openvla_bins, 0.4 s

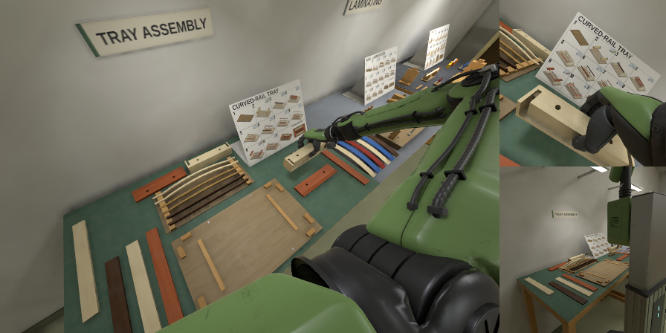R 251 -69 735, -3 61 79, -58 -66 48, 35, tips 15 22 124, 24 72 125, 6 72 125, -10 38 59. Base. Head -23 52. Camera 650, 0 -62 -78

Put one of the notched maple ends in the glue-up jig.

129 113 106 127 131 127 54 128 128 128 128 128 128 128 128 128 128 128 128 128 128 128 128 128
